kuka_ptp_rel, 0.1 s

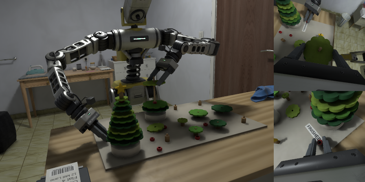R joints 58 61 -86 68 -43 45 -86, 518 -333 30, 36 61 -71, 87 -50 0, 21. L joints 72 31 -79 107 -89 53 -22, 400 -57 194, -1 -71 -71, -100 2 0, 92. Torso joints 423. Base. Camera 1219 -460 377, -91 34 -24, 37 93 -6

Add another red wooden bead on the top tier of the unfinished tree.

R: PTP_REL {A1 -0.20, A2 -0.36, A3 0.13, A4 -0.64, A5 0.19, A6 0.16, A7 -0.36}
R: GRIP(18.5)
L: PTP_REL {A1 -2.29, A2 -0.26, A3 -1.09, A4 -1.38, A5 -1.34, A6 -1.70, A7 -1.79}
L: GRIP(90.6)
